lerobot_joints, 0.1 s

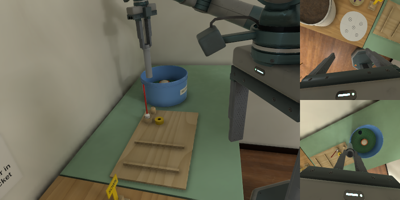R joints 122 60 -102 78 -77 109 -101, 593 -523 328, 0 1 -100, -87 -50 0, 31. L joints 120 43 -98 103 -66 98 -120, 557 240 316, 0 0 -100, 0 -100 0, 128. Torso joints 596. Base. Camera 749 455 574, -13 -87 -47, -97 20 -10
{"right_j1.pos": 122.2, "right_j2.pos": 59.9, "right_j3.pos": -102.2, "right_j4.pos": 78.1, "right_j5.pos": -77.2, "right_j6.pos": 108.5, "right_j7.pos": -101.3, "right_grip.pos": 24, "left_j1.pos": 120.5, "left_j2.pos": 43.4, "left_j3.pos": -97.9, "left_j4.pos": 102.8, "left_j5.pos": -65.6, "left_j6.pos": 98.0, "left_j7.pos": -120.4, "left_grip.pos": 100, "t1.pos": 595.6, "forward.pos": 0.0, "left.pos": 0.0, "turn_left.pos": 0.0}

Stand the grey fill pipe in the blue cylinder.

{"right_j1.pos": 121.7, "right_j2.pos": 63.1, "right_j3.pos": -103.5, "right_j4.pos": 72.9, "right_j5.pos": -81.0, "right_j6.pos": 108.3, "right_j7.pos": -110.4, "right_grip.pos": 16, "left_j1.pos": 120.5, "left_j2.pos": 43.4, "left_j3.pos": -97.9, "left_j4.pos": 102.7, "left_j5.pos": -65.6, "left_j6.pos": 98.0, "left_j7.pos": -120.5, "left_grip.pos": 100, "t1.pos": 595.4, "forward.pos": -0.1, "left.pos": 0.0, "turn_left.pos": 0.0}
